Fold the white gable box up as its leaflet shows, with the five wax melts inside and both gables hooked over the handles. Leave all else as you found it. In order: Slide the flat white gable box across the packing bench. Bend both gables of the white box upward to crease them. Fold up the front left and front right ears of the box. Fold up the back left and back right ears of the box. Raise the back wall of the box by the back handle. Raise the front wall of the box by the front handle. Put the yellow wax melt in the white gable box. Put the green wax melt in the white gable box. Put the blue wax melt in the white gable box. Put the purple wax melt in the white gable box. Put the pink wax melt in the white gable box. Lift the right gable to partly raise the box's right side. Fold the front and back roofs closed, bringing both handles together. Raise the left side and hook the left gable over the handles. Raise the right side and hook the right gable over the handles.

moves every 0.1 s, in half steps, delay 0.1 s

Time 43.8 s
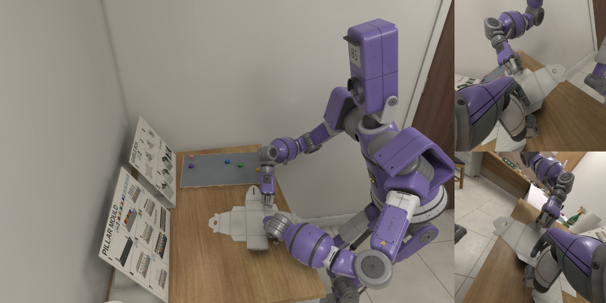C533 R541734504499600491492491401010t518529606i517565608m506544574r490541566e596701578 L540735459500600509506509401011t517472606i518435607m506456574r490460566e596685385

R499504492 L500502510
R499506489 L500504513
R499506489 L498504512
R499506492 L501504508
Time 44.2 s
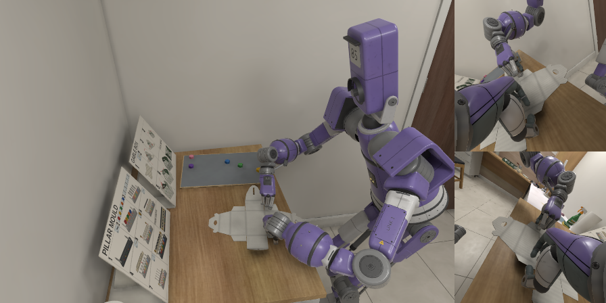C533 R540734502500600491492491401010t518529606i517565608m506544574r490541566e595701577 L540735461500600509506509401011t517472606i518435607m506456574r490460566e595685386

R499504494 L501502506
R501502496 Lt501499500
R501502496500502500500 L500502503500498500500
R498500496500512500500 L499496504500488500500
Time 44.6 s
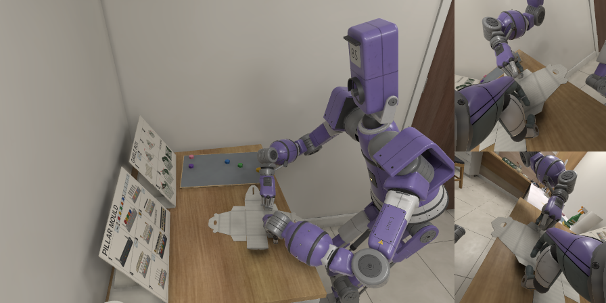C533 R540735502499600491492491401011t518528606i517565608m506544574r490541566e595702576 L540736462499600509507509401012t517472607i518435607m506456574r490460566e595686386

R497496495500522500500 L498490509500478500500
R498492490500530500500t499501501 L498488512500472500500t500498499
R497490487500532500500 L499488514500470500500
R497490485500534500500 L497490516500466500500e509500495
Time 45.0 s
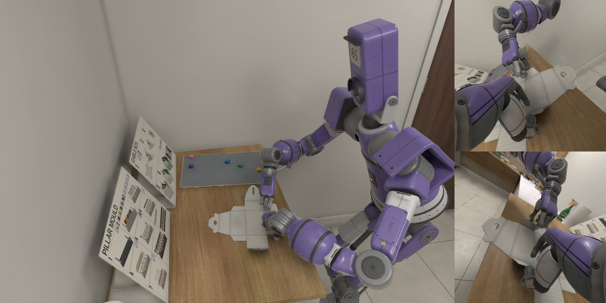C533 R540733500498600492475492403011t517528606i517565608m506544574r490541566e598703576 L539733463498600508523508403011t517472606i518435607m506456574r490460566e596686385

R497492485499534502500 L497494516500466500500t501498500
R497494485497532500500 L499496514502466501500
R499496486496532502500 L499496514504468501500
R499502486496532502500 L497502513506468502500
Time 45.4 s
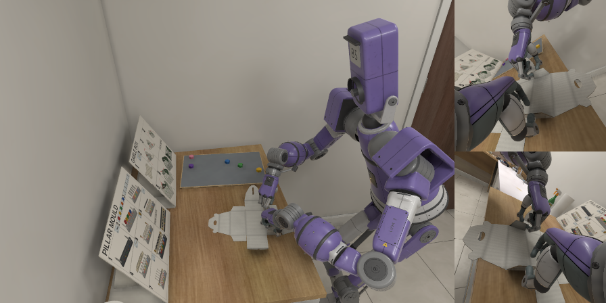C533 R539732497496600492453491412011t517529607i517565608m506544574r490541566e602706572 L539732467496600508546509412010t518470606i518435607m506456574r490460566e599687385

R499508486496534505500t500501499 L497508513505468504500
R497514487496534505500e544528461 L499512514506468505500t500501500
R497518487493532505500t501501499 L499516514506468505500t500501500
R499520489494532508500 L498520509505466507500
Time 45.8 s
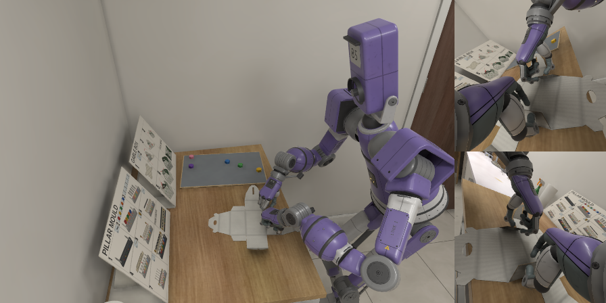C533 R538734494491599490433486427010t517530606i517565608m506544574r490541566e609711566 L538734470491599511565514426010t518470606i518435607m506456574r490460566e603692387

R501520493494530508500 L499520507505470507500
R500514497496518505500 L500514503503482505500
Rt500499500
hold
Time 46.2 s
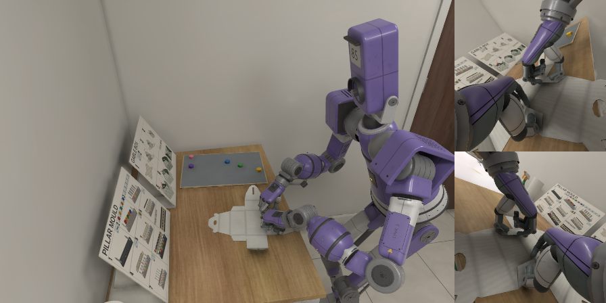C533 R538737493485598488422481440009t518530606i517565608m506544574r490541566e619715558 L538737471485598512577519439010t518471606i518435607m506456574r490460566e610700392

Lt499501501
Rt500499501
R502498501501498498500 L498498499
R498482512504492495500 L496482489495508496500
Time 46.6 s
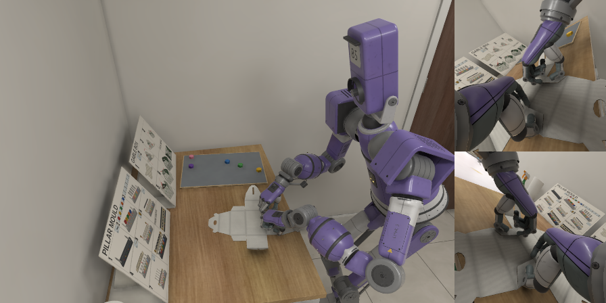C533 R538737493485598488422481440010t518529606i517565608m506544574r490541566e619715558 L538737471485598512577519439011t517471607i518435607m506456574r490460566e610700392

R495466522506482492500 L495466478493518492500
R484462526507472495500 L486462473495528493500
R474468525504466495500 L475470474495534496500
R460478524503464497500 L459478477497536497500
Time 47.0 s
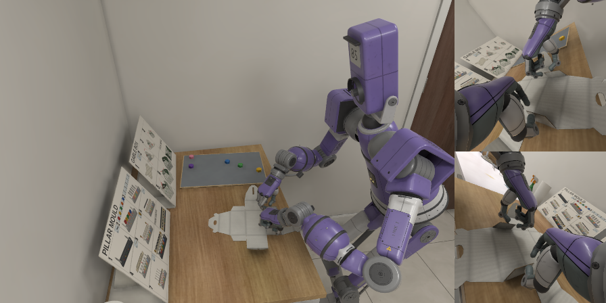C533 R536731498490599491432486428010t518529607i517565608m506544574r490541566e611712565 L536730466490599510567514427011t517471607i518435607m506456574r490460566e604693387

R448486522503464497500 L448486478497536497500
R442492520503464497500 L443492482497536497500
R444494519501464498500 L441494483497538497500
R443498516501462498500e435476491 L443498485498538499500
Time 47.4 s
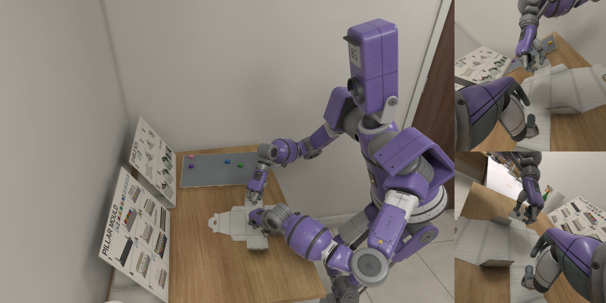C533 R525728502495599491454489412010t518529607i517565608m506544574r490541566e595705571 L525728462495599509545510411011t517471607i518435607m506456574r490460566e594685386

R444502511503462500500 L445502489498538499500
R446506510503464500500 L446506490498536499500
R448512510503468500500 L448510491497534500500
R460524508500474500500 L457524493499526502500
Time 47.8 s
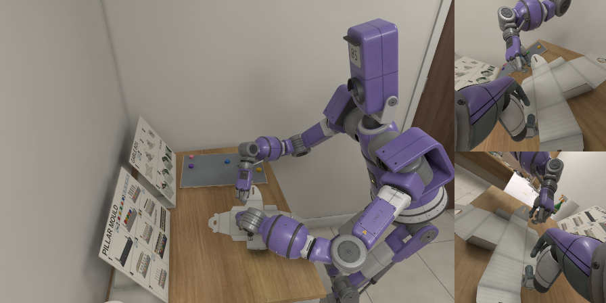C533 R512729505499600491482491402010t518529607i517565608m506544574r490541566e577698567 L512729459499600509516509402011t517471607i518435607m506456574r490460566e578681398

R472536506500482500500 L471536494499518502500
R483538505502488501500 L484540495499512502500
R490536502 L490536497
R494526501 L496528499
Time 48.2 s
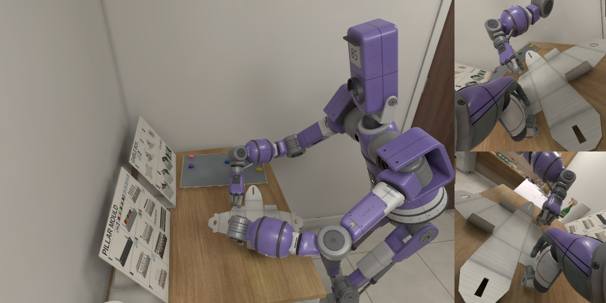C533 R508736506499600491492491401010t518529607i517565608m506544574r490541566e574697564 L507736458499600509506509401011t517471607i518435607m506456574r490460566e574681405

R500516500500500500500 L500516500
L500506500
R500502500 L500504500
Lt501500500
hold
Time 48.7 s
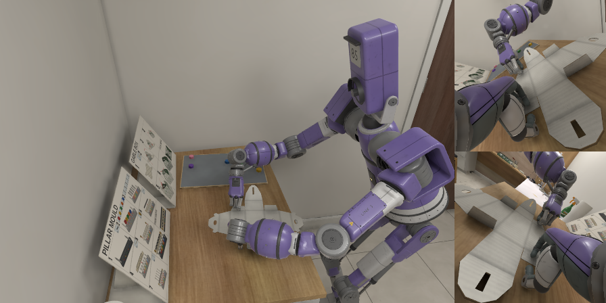C533 R508739506499600491492491401010t518529606i517565608m506544574r490541566e574697562 L507738458499600509506509401011t517471606i518435607m506456574r490460566e574682407

R500502497
R498502490 L500502513
R495502481500498500500 L500502523
R496502479t499500500 L500502523
R499502486 L499502514
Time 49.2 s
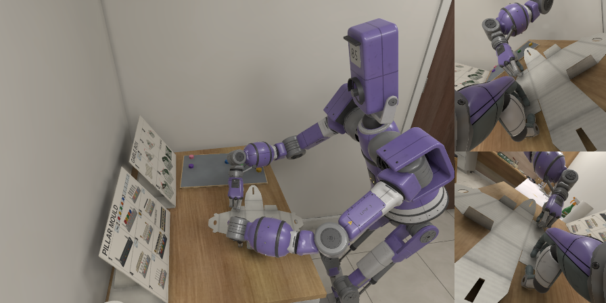C533 R507739504499600492493491401010t518529606i517565608m506544574r490541566e573697561 L507738461499600509506509401011t518471606i518435607m506456574r490460566e573682408

R500502490
L501502508501500498500
R501502493 L501500508t499498499
R501498493t499503499 L501498508
R501494493 L501494508
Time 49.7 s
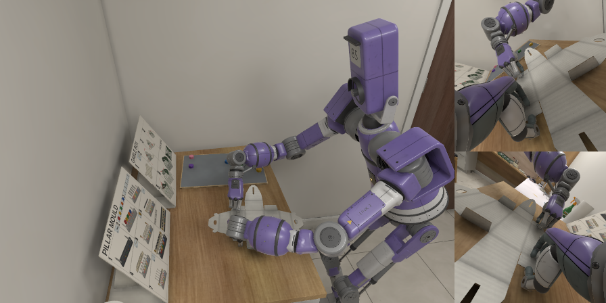C533 R507738503499600492493492401012t517527607i517565608m506544574r490541566e572697560 L507738462499600508507508401012t518473607i518435607m506456574r490460566e573682409

R499492494t500504498 L499492507t500496498
R499488494t500505497 L499488507e497490495
R501486493499502502500 L501486508500498500500t500495497
R499486492499512502500t500506497 L500486510500488500500
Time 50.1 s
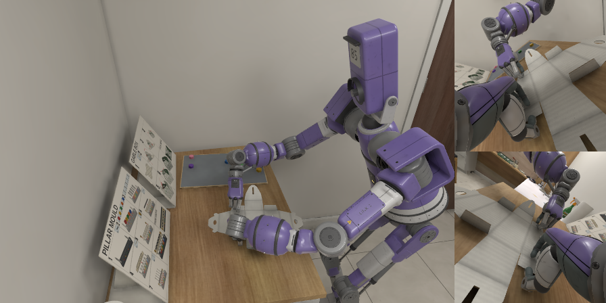C533 R507737503500600492493492401013t517526608i517565608m506544574r490541566e572697560 L507737462500600508507508401013t517474608i518435607m506456574r490460566e573681408

R498488490498522499500t501506497 L498486512502478501500t500494497
R497488487498528499500t501506497 L497488513502472501500
R497488485500532500500 L497490516501468498500
R495492483500534500500t501505499 L497492516501466498500t500495499
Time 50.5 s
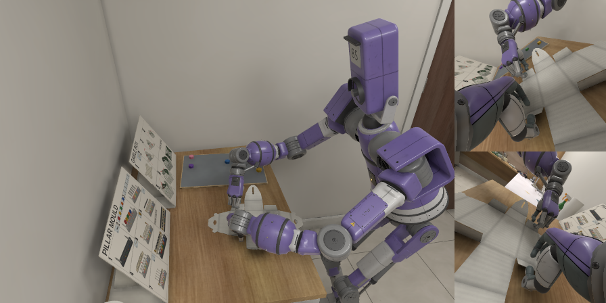C533 R506733501498600492476491403010t517529605i517565608m506544574r490541566e575699562 L506733464498600508523509403010t517471605i518435607m506456574r490460566e576681403

R497494485497532500500 L497494516500468500500
R496496486497534500500t500501501 L497496516502466501500t500499500
R497498487496534502500t500499501 L499498514503466503500t500500501
R499502486496532502500t500498502 L497504513505468504500t500502502
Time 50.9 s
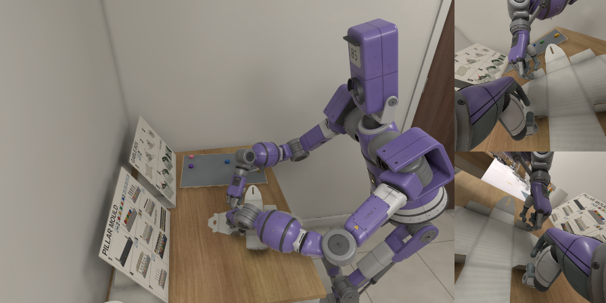C533 R506732498496600491456491411006t518533604i517565608m506544574r490541566e578701561 L505732467496600508544509410007t517467604i518435607m506456574r490460566e578682401

R499506486496532505500t500497502 L497508513505468504500t500503502
R497512487496532505500t500497501 L499514514505468504500t500503501
R497516487493532505500 L500516513506468505500
R499520489492532507500 L500520510508468506500
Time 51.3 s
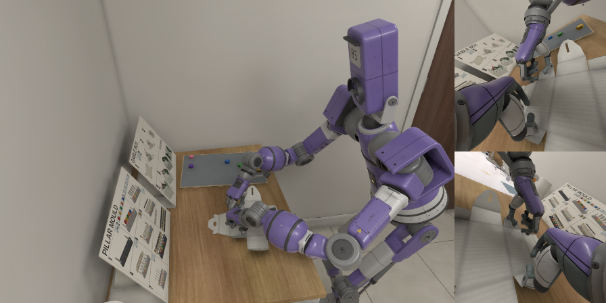C533 R505734495491599490434486427009t518530606i517565608m506544574r490541566e585707557 L505734470491599510566513426009t517470606i518435607m506456574r490460566e582687400

R499522494495530506500 L499520507507470508500t500501500
R500514497498520506500 L499512504503480505500e515518504
L499504502
hold
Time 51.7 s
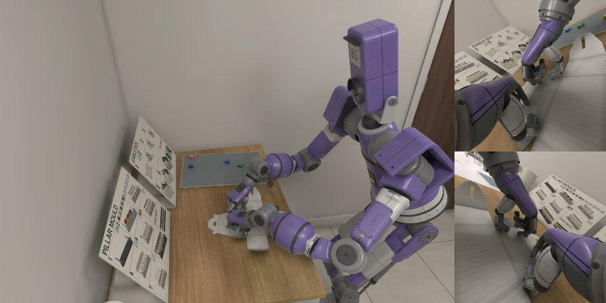C533 R504737494485598488422481440010t518529606i517565608m506544574r490541566e590711554 L504737471485598512577519439010t517471606i518435607m506456574r490460566e586691401

hold
hold
hold
R500482510504490495500t500499501 L499482489498510496500
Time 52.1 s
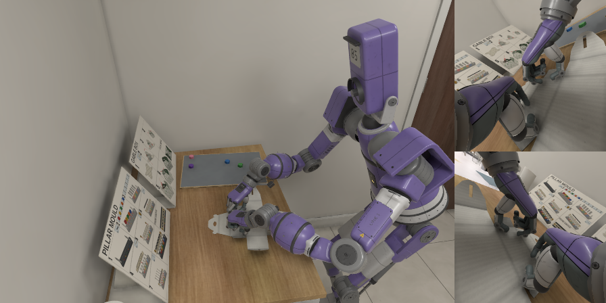C533 R504737494485598488422481440010t518529606i517565608m506544574r490541566e590711554 L504737471485598511577519439010t517471606i518435607m506456574r490460566e586691401

R498466522506480492500 L498464477493520492500
R499462527505472494500 L499462473493528492500
R503472525504468495500 L503472474495532496500
R504484521503464497500 L504484480498536499500
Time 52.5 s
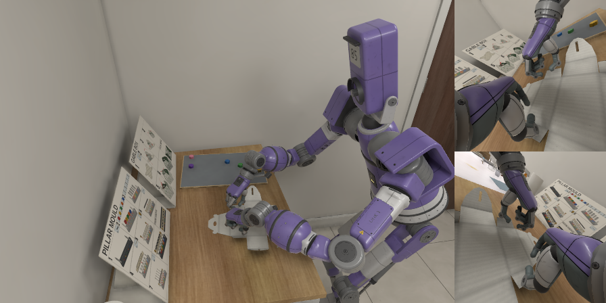C533 R504731498490599490432486428011t518528607i517565608m506544574r490541566e585706559 L504731467491599510567513427010t517471606i518435607m506456574r490460566e582685398

R505496517503464497500 L504494483498536499500
R503500515503464500500 L503498484497536497500
R504500514503462500500 L501500486497538497500
R503500515501464498500 L503500487498536499500
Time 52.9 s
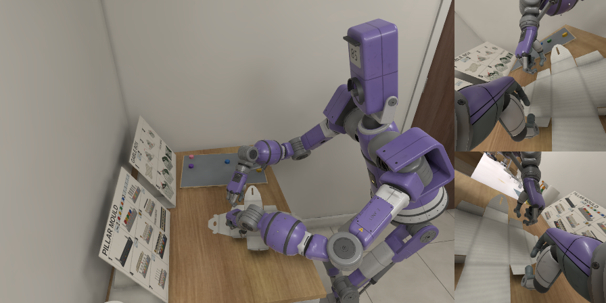C533 R506730502494599490454488412011t518528607i517565608m506544574r490541566e580701565 L505729463494599510545511412010t517471606i518435607m506456574r490460566e580681397

R503500515501464498500 L506500487498538499500
R503500513501464498500 L504502485497536500500
R503500513504464498500 L503502487496534499500
R504500511504470498500 L503500490497530497500
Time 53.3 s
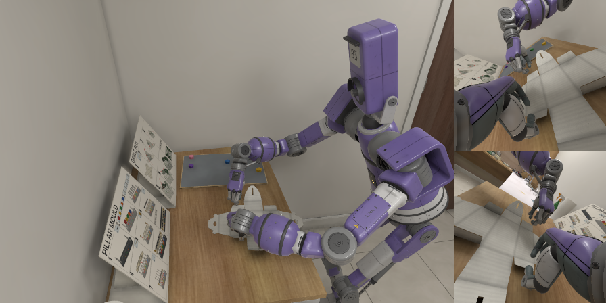C533 R506729505498599490480490403011t518528607i517565608m506544574r490541566e575697566 L506730460498600510520510402010t517471606i518435607m506456574r490460566e576679400

R502500510501480498500 L502498491498522499500
R502500504500490500500
R500500500
L500502500500500500500
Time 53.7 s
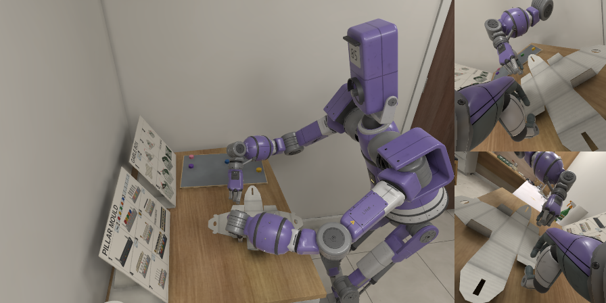C533 R507729506499600491493491401011t518528607i517565608m506544574r490541566e571694565 L507729459499600509507509401010t517471606i518435607m506456574r490460566e573678403

hold
hold
R499514494 L500512500
R498524490500498500500 L502522501500498500500
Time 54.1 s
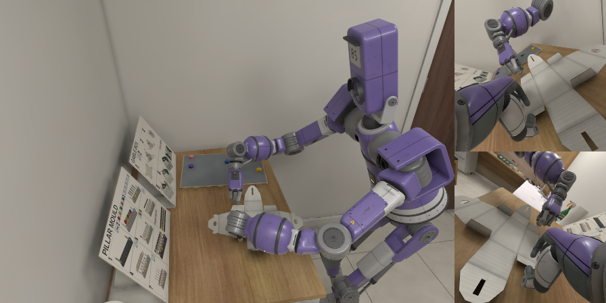C533 R507730506499600491493491401011t518528607i517565608m506544574r490541566e571694565 L507730459499600509507509401010t517471606i518435607m506456574r490460566e573678404

R498524490 L502524501
R496518492500498500500 L500518500500498500500
hold
L500502500
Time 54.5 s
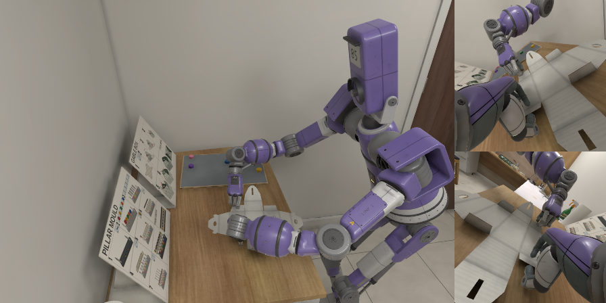C533 R506735504500600491494491401011t518528607i517565608m506544574r490541566e571695562 L507734459499600509508509401010t517471606i518435607m506456574r490460566e574679405

R500500500
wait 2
R501502496 L500502503
R500504490 L501504508
R500506487 L500506513
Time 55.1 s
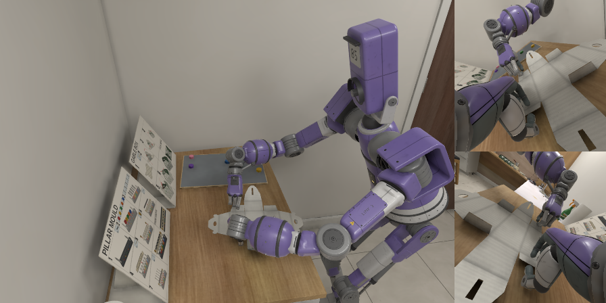C533 R506735503499600491494491401011t518528607i517565608m506544574r490541566e571696562 L507735459499600509508509401010t517471606i518435607m506456574r490460566e574680405

R499506489 L500506513
R499504492 L501504508
R499502494 L501502506
R501500496t500501499
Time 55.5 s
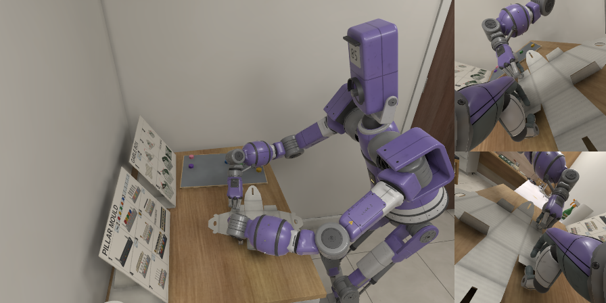C533 R506736502499600491494491401011t518528607i517565608m506544574r490541566e571696561 L507735461499600509508509401011t517471606i518435607m506456574r490460566e573680406

R501500496 L499502504500498500500e500494497
R499496494500510500500 L498496506500488500500
R498490493500522500500 L497490507500478500500
R498488490500530500500 L497490510500472500500
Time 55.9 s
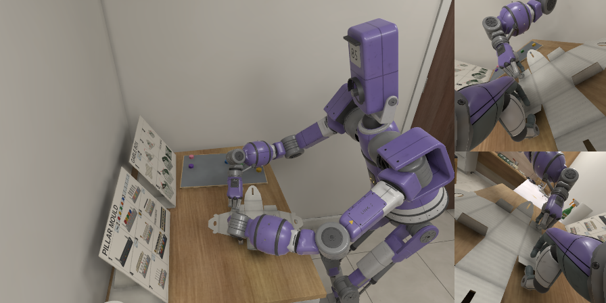C533 R506735501499600491491491401011t518528606i517565608m506544574r490541566e571696561 L507735462499600509512509401011t518472606i518435607m506456574r490460566e574679405

R496488486500532500500 L497490513500468500500
R496490486500532500500 L497490513500466500500
R497490485498532499500 L496492515500466500500
R499494486497534500500t499501500 L497494513502468501500t500499501
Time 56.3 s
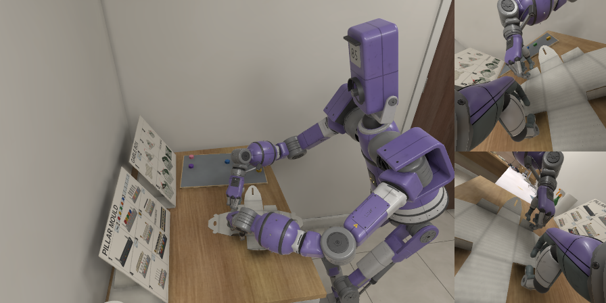C533 R505733499497600492469492405010t518529606i517565608m506544574r490541566e574698562 L506732464497600508534508406011t517471606i518435607m506456574r490460566e576680401

R499496486496532502500 L499496514503468503500
R499502486495532503500 L497502513505468504500
R497508487496532505500 L497508513505468504500
R497514487496532505500t501501500 L499514514506468505500
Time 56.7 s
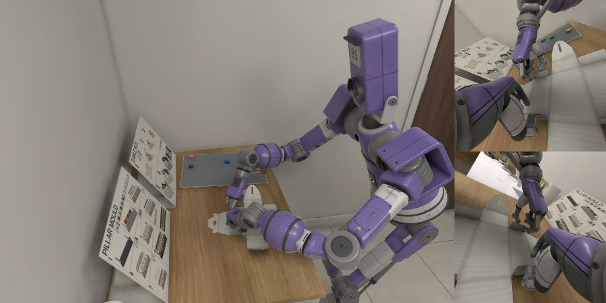C533 R505732496494599490447489416010t517529606i517565608m506544574r490541566e579702561 L505732467494599509556511418010t517471607i518435607m506456574r490460566e579682398

R499516489493532505500 L499518514508468506500
R499520492492532507500t501500500 L500522510508468506500e520526504
R499522492495530506500 L498520509506470505500t501500499
R501514496499518504500 L497512503505480504500
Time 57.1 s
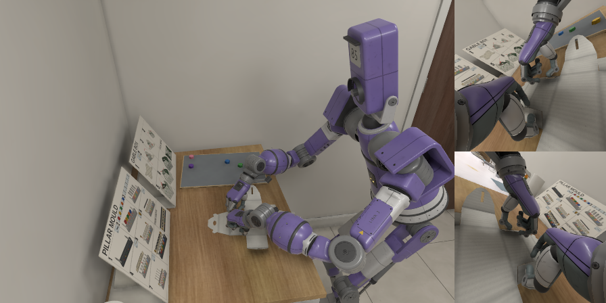C533 R504735493488599488429483432009t517530606i517565608m506544574r490541566e586707557 L505735470487599511573517434010t517470607i518435607m506456574r490460566e583687399

hold
R500500500499502502500
Rt500499501 L500502500t500501500
Lt499501500
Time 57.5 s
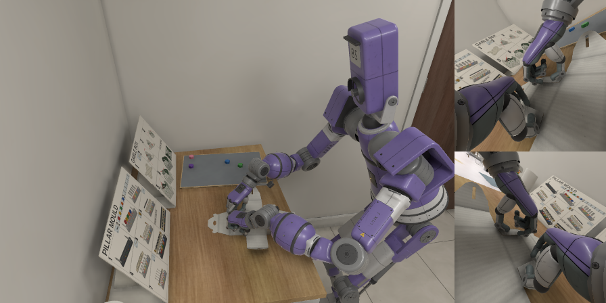C533 R504737492485598488424481439010t518530606i517565608m506544574r490541566e589709555 L504737470485598512578519441010t518471606i518435608m506456574r490460566e585689400

hold
Rt500499500
hold
Lt500500501
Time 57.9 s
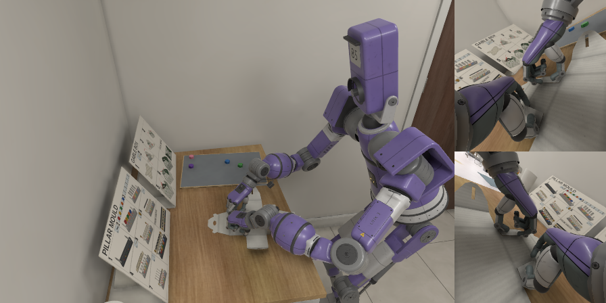C533 R504737492485598488423481439010t518529607i517565608m506544574r490541566e589709555 L504737470485598512578519441011t517471606i518435608m506456574r490460566e585689400

hold
R498492506503494497500 L499490494497500497500
R497474516505486494500 L499472486493500492500
R506462518507476495500 L494458482492494491500
